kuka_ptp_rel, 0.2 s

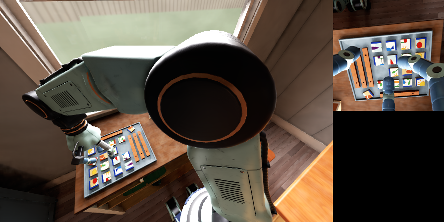R joints -42 14 93 0 71 -12, 323 316 291, -14 1 -99, 58 81 -7, 49, tips 0 -52 147, 20 12 147, -20 12 147. Torso joints 248. Base. Camera 45 171 717, 61 -33 -72, -48 -88 0

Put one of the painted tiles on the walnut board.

PTP_REL {A1 -1.40, A2 4.57, A3 -0.60, A4 -1.02, A5 -4.79, A6 11.04}
GRIP(49.2)
